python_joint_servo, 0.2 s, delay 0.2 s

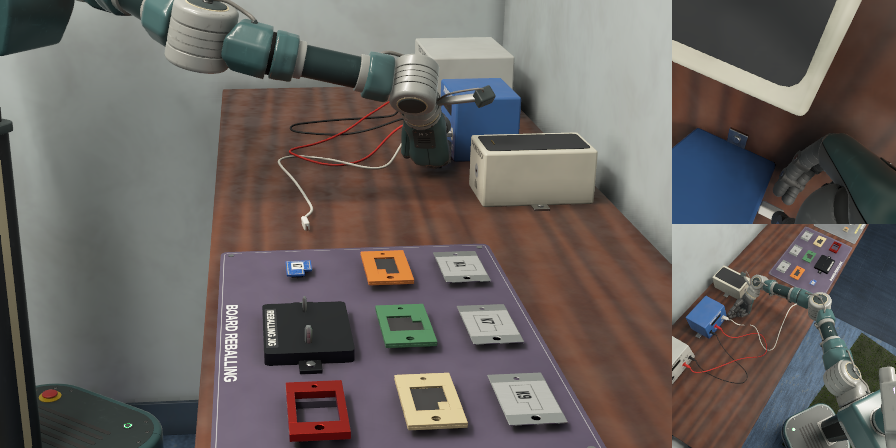R joints 117 114 -123 56 -47 66 -89, 299 -723 47, 95 29 -12, -10 -8 -99, 11, tips 10 35 122, 20 62 124, 6 60 124, -10 43 56, -22 42 51. Torso joints 676. Base. Camera -1247 -1469 536, 79 49 -35, 53 -85 0
arm.servo_j([2.039, 1.995, -2.147, 0.974, -0.821, 1.159, -1.561])
arm.gripper.move(0.011)
arm.move_thumb(0.010, 0.035, 0.122)
arm.move_index(0.020, 0.062, 0.124)
arm.move_middle(0.006, 0.060, 0.124)
arm.move_ring(-0.010, 0.043, 0.056)
arm.move_little(-0.022, 0.042, 0.051)
torso.move(0.676)
base.move(0.000, 0.000, 0.000)

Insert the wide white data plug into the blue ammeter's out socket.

arm.servo_j([1.753, 2.075, -1.858, 1.208, -1.014, 1.130, -1.391])
arm.gripper.move(0.015)
arm.move_thumb(0.014, 0.032, 0.124)
arm.move_index(0.022, 0.060, 0.125)
arm.move_middle(0.006, 0.063, 0.125)
arm.move_ring(-0.010, 0.042, 0.061)
arm.move_little(-0.022, 0.040, 0.055)
base.move(-0.001, 0.000, -0.002)
